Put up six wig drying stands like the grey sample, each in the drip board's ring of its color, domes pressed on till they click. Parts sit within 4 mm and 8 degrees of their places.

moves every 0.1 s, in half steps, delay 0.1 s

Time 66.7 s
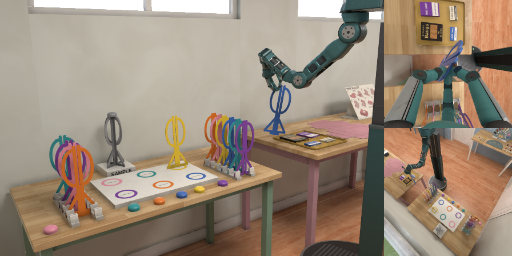C513 R625565800545589508508505400000t500489652i505503651m495503651e643546738

R517510507
hold
hold
hold
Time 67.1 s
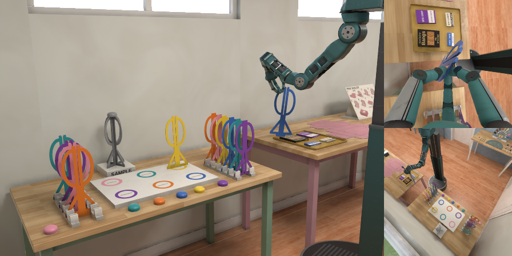C513 R628567801548588508506506400000t500489652i505503651m495503651e644546738

hold
R500498500499500498500 B500500501
B498500505
B494500514
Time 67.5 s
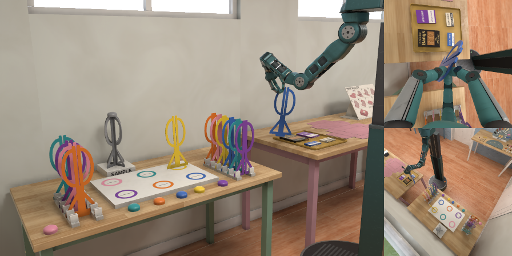C513 R628567801548587508507505400000t500489652i505503651m495503651e644546737

B489500526
R501498494 B484499537
B479499547
R500496493 B475499555
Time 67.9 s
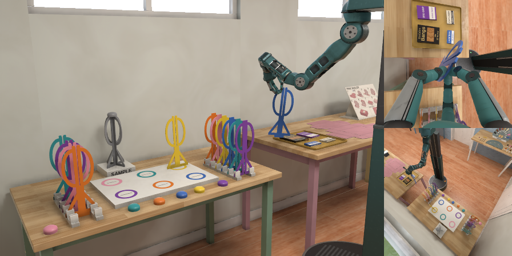C513 R622567792548587511515505401000t500489652i505503651m495503651e643546728

B472498563
B470498570
R500500500 B467498575
B465498578
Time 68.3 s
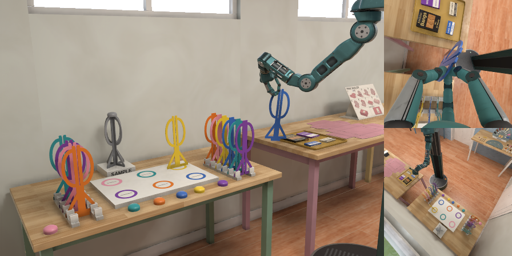C513 R612567767545587520533505406000t500489652i505503651m495503651e645546708

B463497583
R501498498501498502500 B463497585
B463497584
B464497582
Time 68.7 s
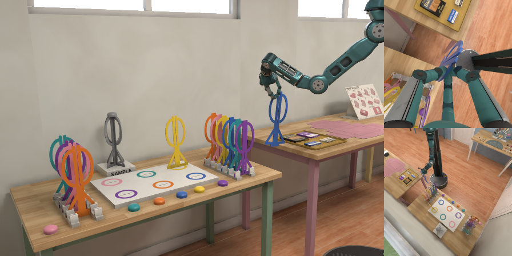C513 R606567734538587531555506416000t500489652i505503651m495503651e653546684

B465497579
B467497574
B470498568
R500500502 B473498561
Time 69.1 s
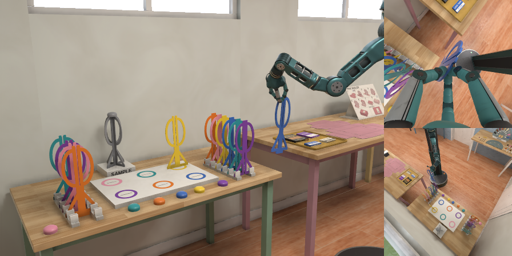C513 R608567703530587538572506431000t500489652i505503651m495503651e664546665

B476498554
R499500504 B480499545
B484499534
B489499524
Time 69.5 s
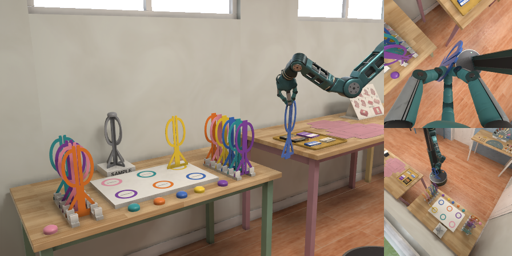C513 R614567683524587542581506442000t500489652i505503651m495503651e673547655

B494499515
R497502503501502498500 B500499507
B508499507
B518500513
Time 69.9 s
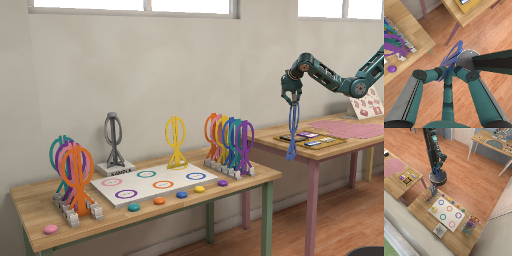C513 R615567679523587543583505445000t500489652i505503651m495503651e674546653

B529500523
R493502496 B538501531
B547501536
B555502541
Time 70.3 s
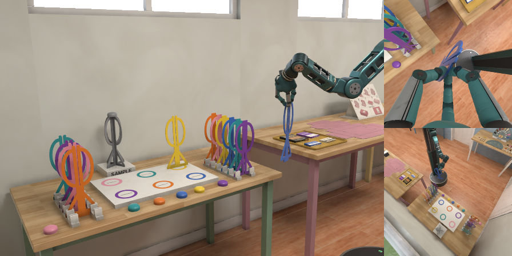C513 R602566669521587544586505449000t500489652i505503651m495503651e661546645

R497502497 B561502545
B566503549
B570503551
B572504552
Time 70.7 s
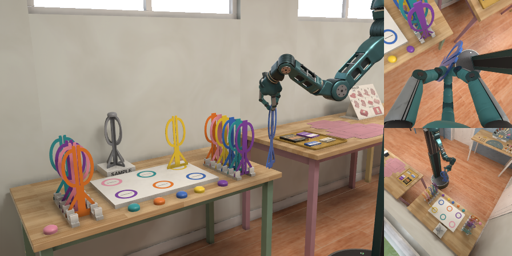C513 R577567645515587546592505460000t500489652i505503651m495503651e638546627

B573504552
B572504551
B570504548
B565504545
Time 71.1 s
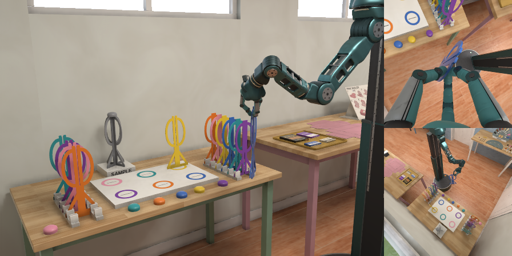C513 R553567613508587548596505474000t500489652i505503651m495503651e616546604

B560503540
B553503535
B546502530
B536502523
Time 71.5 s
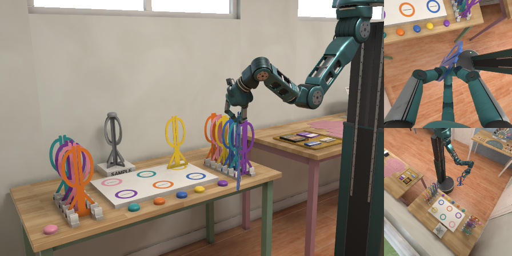C513 R537567584503587549599505486000t500489652i505503651m495503651e601546585

B527501516
R503496506 B517501509
R504496507499500501500 B508501502
B506501493
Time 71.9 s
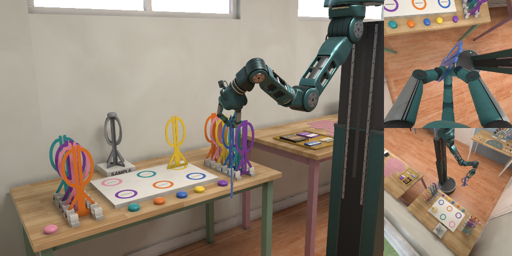C513 R530567573501587549599505490000t500489652i505503651m495503651e596546578

B512501482
B522500467
R491504497 B531500453
B540499440
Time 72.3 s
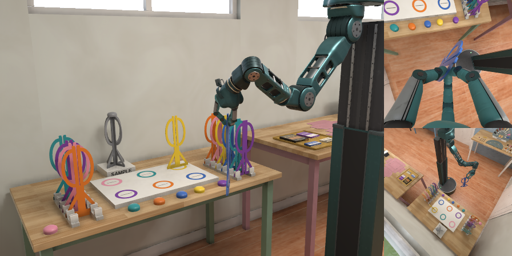C513 R524566578503588548599506484000t500489652i505503651m495503651e586546579

B546498431
B551497421
R501498506 B554496417
R501498506 B556496415
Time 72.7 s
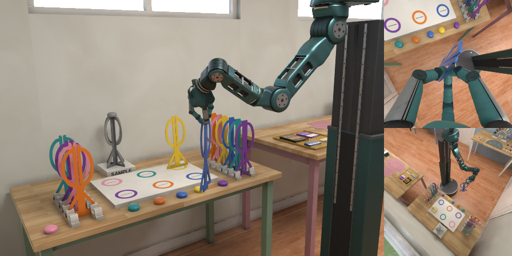C513 R500567594512587547594506466000t500489652i505503651m495503651e561546585

B557495415
B556495416
B553496421
B548496430
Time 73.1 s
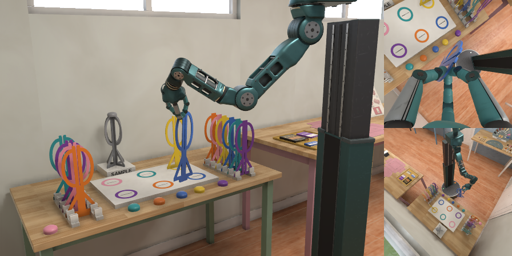C513 R477567621523587543583505445000t500489652i505503651m495503651e535546597

B542497439
B535497450
R506496499 B526498463
B517499477
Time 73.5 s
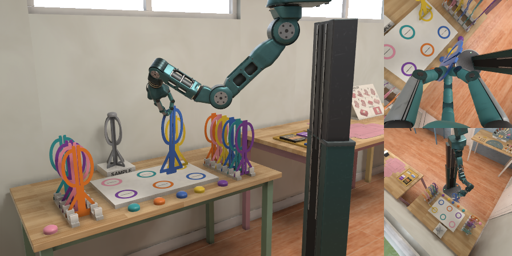C513 R465567644530587538573505432000t500489652i505503651m495503651e519546609

B508499491
R505496495
hold
hold
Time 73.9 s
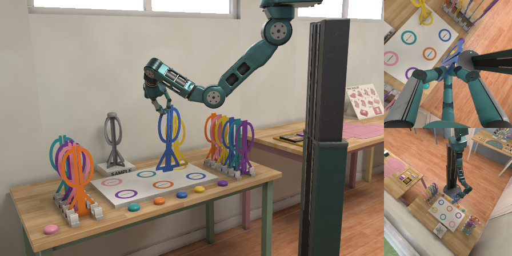C513 R463567647531587538571505430000t500489652i505503651m495503651e517546610

hold
hold
R506510519500502498500
R518520540500504498500
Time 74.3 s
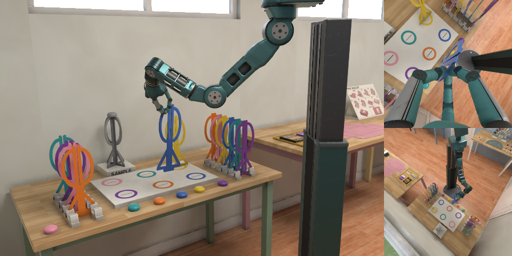C513 R463567647531587538571505430000t500489652i505503651m495503651e518547610

R529532566502508498500
R537538581502510498500
R542544591502512496500
R544546594502510496500
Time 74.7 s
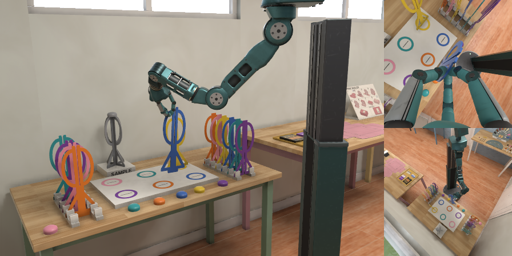C513 R470574661534586537567505426000t500489652i505503651m495503651e522550617

R546548594504510496500
R548544592504510496500
R552544592507510493500
R552542590509508491500
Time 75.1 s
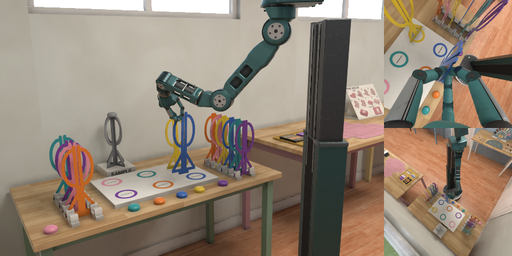C513 R479583680540584536561505421000t500489652i505503651m495503651e527552625

R549538580512504487500
R543530565512502487500
R531524544509500489500
R519518526505498491500
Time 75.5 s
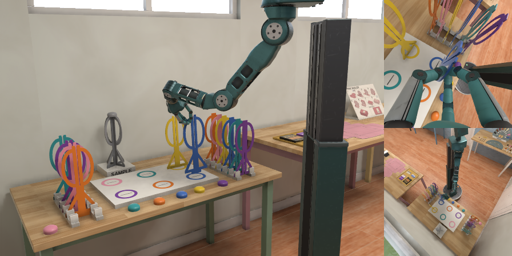C513 R489590696548578540558505419000t500489652i505503651m495503651e531553630

R507510511
hold
hold
hold
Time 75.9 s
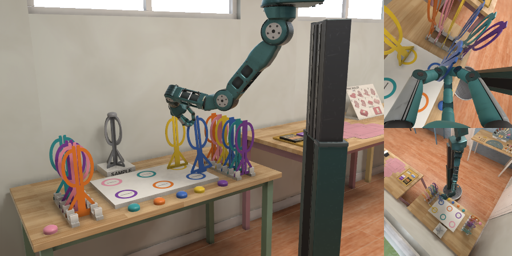C513 R491592698551576541559504420000t500489652i505503651m495503651e531553630

R496518498509500491500
R491534493516500486500
R485530490512500487500
R481514488
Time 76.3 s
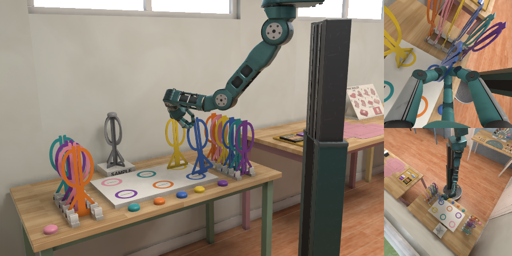C513 R490597698555570546560506420000t500489652i505503651m495503651e527551629

R475504489
R473502487
R471500489
R469500486
